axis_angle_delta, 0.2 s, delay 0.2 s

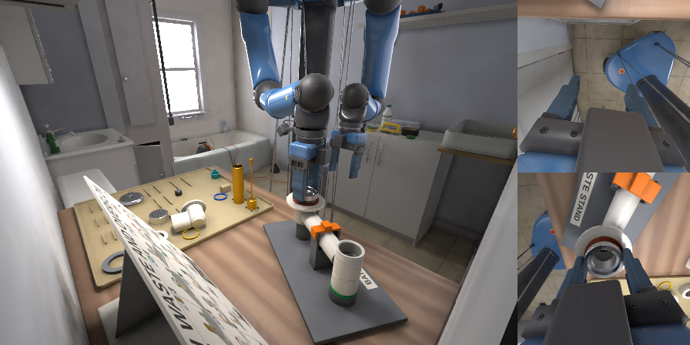R 529 68 999, 0 0 -100, 92 -40 0, 56. L 308 155 971, 12 -3 -99, -64 -77 -5, 70. Base. Camera 1064 120 1268, -88 -28 -39, -30 95 -1

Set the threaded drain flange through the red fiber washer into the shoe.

right position: 0.0 0.0 -0.1; rotation: 0.00 0.00 -1.00 49.1; gripper: 5.1
left position: 0.0 0.0 0.0
base: 0.0 0.0 0.0
